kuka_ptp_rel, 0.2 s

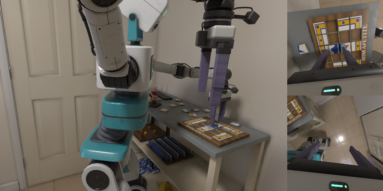R joints -1 126 30 117 -46 95 -141, 312 -311 318, 0 0 -100, 0 -100 0, 128. L joints 76 33 -76 87 78 -95 -2, 511 170 52, 0 0 -100, -81 -59 0, 61. Torso joints 365. Base. Camera 177 -799 433, -8 96 -26, 100 9 4

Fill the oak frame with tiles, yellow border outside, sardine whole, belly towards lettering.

L: PTP_REL {A1 -0.83, A2 -0.18, A3 -0.32, A4 -0.25, A5 -0.67, A6 0.83, A7 -0.06}
